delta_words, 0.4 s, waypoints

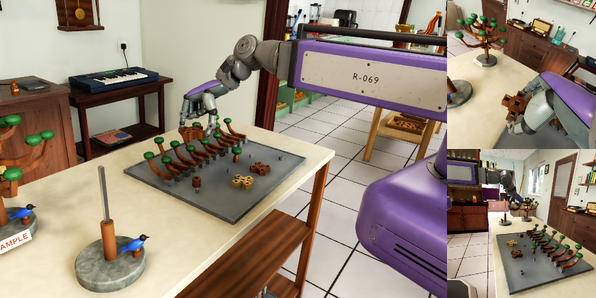R -58 308 783, -13 93 -35, -89 5 45, 34, tips 15 8 122, 15 83 123, 7 33 70, -8 29 64, -17 31 56. Base. Camera 531, 2 42 91, 100 -5 0

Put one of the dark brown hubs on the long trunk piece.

R left 86 up 48 near 136 cw 4 tipleft 1 close 15t502519497i501481499m500500500r500500499l500500501 B500500500
